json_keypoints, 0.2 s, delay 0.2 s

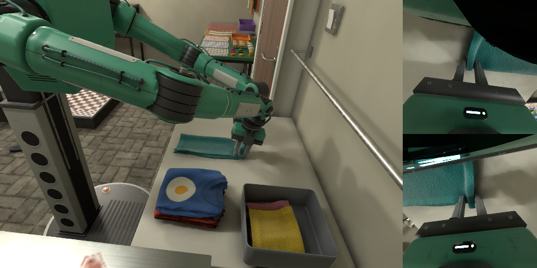R 641 -10 16, -18 0 -98, 98 0 -18, 24. L 651 84 17, -14 -11 -98, -99 1 14, 23. Base. Camera 561 -734 571, -8 83 -55, 99 11 3
{"right": {"points": [663.4, -9.9, 133.9, 619.6, -10.2, 20.0, 663.2, -10.1, 11.9]}, "left": {"points": [668.3, 96.6, 135.5, 629.7, 84.0, 20.6, 672.4, 83.7, 14.4]}, "base": [0.0, 0.0, 0.000]}

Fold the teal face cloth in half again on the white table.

{"right": {"points": [660.0, -9.5, 128.6, 616.6, -10.2, 15.5, 649.4, -10.1, 7.9]}, "left": {"points": [666.8, 96.0, 134.9, 629.4, 84.2, 20.3, 662.2, 84.0, 14.5]}, "base": [0.1, 0.0, 0.000]}
